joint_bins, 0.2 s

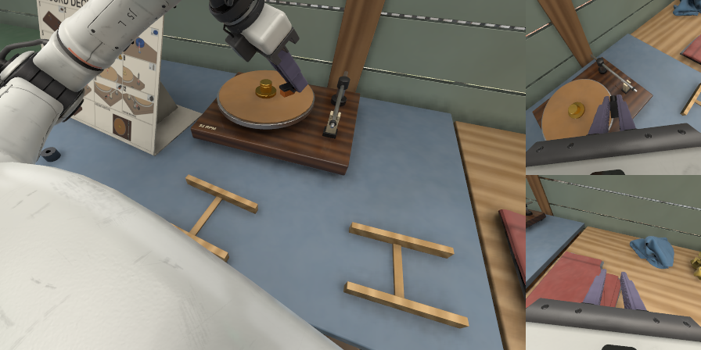R joints 56 100 -54 94 -53 45 -39, 516 -509 171, 75 31 -58, 38 -92 0, 34. L joints 67 59 -41 117 -106 87 26, 529 245 181, 57 -24 -78, -38 -92 0, 17. Torso joints 277. Base. Head 35 50. Camera 133 44 422, 53 37 -77, 57 -82 0

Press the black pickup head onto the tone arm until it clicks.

128 128 128 128 128 128 128 67 128 128 128 128 128 128 128 1 128 128 128 140 128 128
